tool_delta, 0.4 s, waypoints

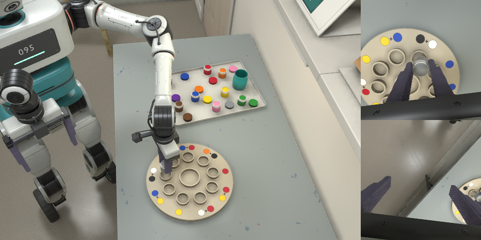R -352 809 539, 0 100 0, 79 0 62, 128. L -45 1037 643, 0 100 0, -43 0 90, 34. Camera 1123, 0 78 63, 100 -1 0

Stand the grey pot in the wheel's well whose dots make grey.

R500500500500500500500 L503497510501500500494
